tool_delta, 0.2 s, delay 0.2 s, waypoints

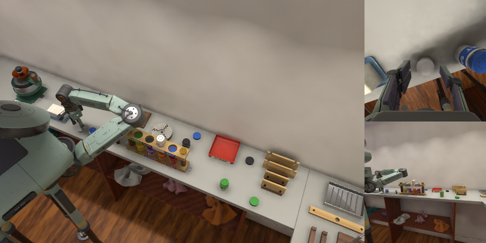R -568 1362 1018, 1 100 0, 67 -1 -74, 63. Base. Camera 1405, -1 80 60, 100 1 0

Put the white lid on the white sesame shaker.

R499501514500500500500 B500500500
